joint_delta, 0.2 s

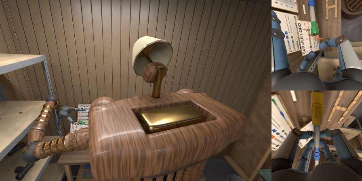R joints 19 49 -78 103 45 -79 -55, 631 186 239, 22 43 -88, -63 75 20, 30, tips 0 -24 178, 25 0 178, 0 25 178, -24 0 178. L joints 76 65 -70 96 87 -96 36, 658 486 373, 15 -41 -90, -94 -35 0, 27, tips 0 23 162, 142 0 161, 0 -24 162, -143 0 160. Torso joints 552. Base. Camera -453 298 1127, 86 -33 -39, -33 -94 5

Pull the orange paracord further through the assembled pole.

R501500500501500500500485t502507496i488493494m493487493r512508494 L500500500500500500500501t500500500i503500497m500500500r496500496 B500500500
